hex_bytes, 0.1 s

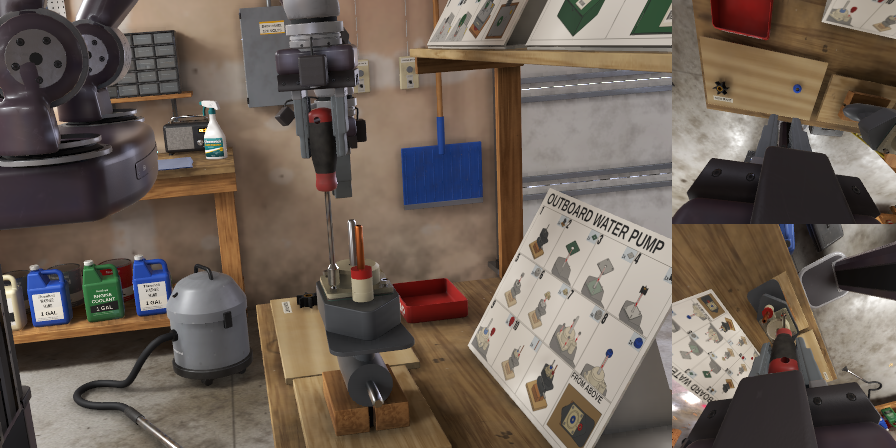R -25 134 984, 1 100 1, -99 0 13, 33. L -8 250 1305, 0 100 0, 14 0 -99, 19. Base. Camera 533, -2 23 97, 100 7 0

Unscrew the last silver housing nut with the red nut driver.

80580880D800800800FFF800800800800800800CC0800800800
